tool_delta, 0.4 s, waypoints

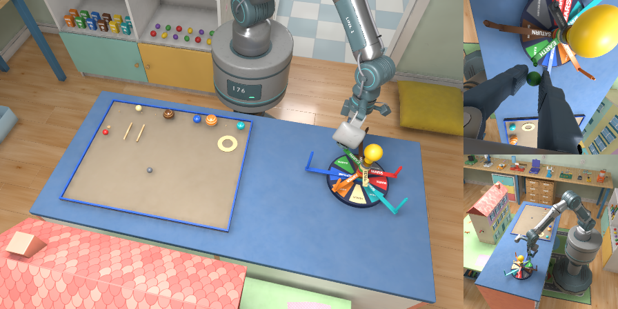R 346 856 629, -6 99 -12, -38 -14 -91, 24. Base. Camera 1009, -1 83 56, 100 1 0

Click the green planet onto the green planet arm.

R513499504500500500492 B500500500
